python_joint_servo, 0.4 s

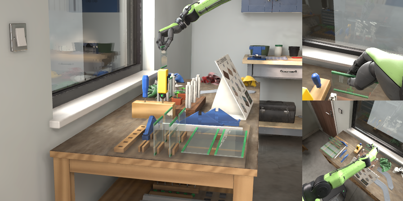R joints -53 86 34 24 159, 255 -840 312, 43 8 -90, 24 -97 2, 0, tips 15 38 124, 24 52 126, 7 54 125, -10 38 61. Torso joints 895. Base. Camera 1945 311 451, -79 -58 -19, -59 81 0
arm.servo_j([-0.919, 1.493, 0.599, 0.427, 2.780])
arm.gripper.move(0.000)
arm.move_thumb(0.015, 0.038, 0.124)
arm.move_index(0.024, 0.052, 0.126)
arm.move_middle(0.007, 0.054, 0.125)
arm.move_ring(-0.010, 0.038, 0.061)
torso.move(0.895)
base.move(0.000, 0.000, 0.000)

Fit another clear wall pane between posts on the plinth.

arm.servo_j([-0.922, 1.499, 0.591, 0.437, 2.786])
arm.move_thumb(0.016, 0.048, 0.121)
arm.move_index(0.023, 0.047, 0.124)
arm.move_middle(0.006, 0.050, 0.123)
torso.move(0.846)
